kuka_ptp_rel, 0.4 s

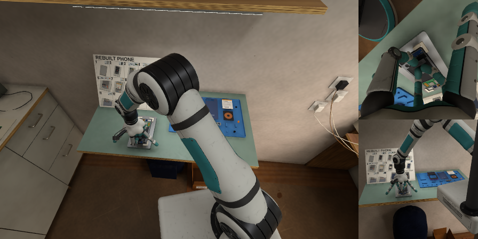R joints -33 43 98 -1 39 49, 525 303 33, 0 -1 -100, 96 -26 0, 11, tips 0 -13 132, 108 -35 134, 8 11 133, -8 11 133, -104 -34 137. Torso joints 818. Base. Camera 16 177 817, 60 -11 -79, -17 -99 0

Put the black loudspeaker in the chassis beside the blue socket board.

PTP_REL {A1 -0.31, A2 0.45, A3 -0.39, A4 0.00, A5 -0.06, A6 0.31}
GRIP(8.0)
